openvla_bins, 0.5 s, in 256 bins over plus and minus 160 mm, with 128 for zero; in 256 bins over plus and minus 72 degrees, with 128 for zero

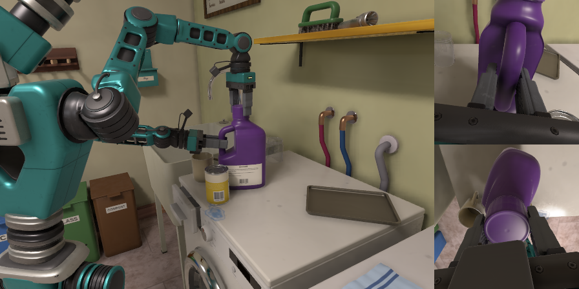R 78 -113 913, 5 94 32, 54 25 -81, 57. L 23 -7 948, 99 9 7, 4 32 -95, 28. Camera 1311, -5 -95 -32

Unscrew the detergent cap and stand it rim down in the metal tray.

128 128 128 129 127 127 127 128 128 128 128 128 128 0
